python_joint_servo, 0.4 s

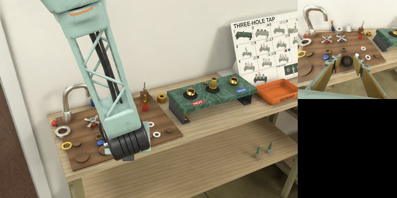R joints 8 60 107 90 46 17, 840 128 34, 25 69 -68, 94 -34 0, 52. Torso joints 212. Camera 588 -576 720, 35 74 -57, 91 -42 1
arm.servo_j([0.141, 1.053, 1.871, 1.571, 0.795, 0.294])
arm.gripper.move(0.052)
torso.move(0.212)

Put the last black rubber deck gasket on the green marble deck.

arm.servo_j([0.141, 1.047, 1.871, 1.567, 0.795, 0.301])
arm.gripper.move(0.046)
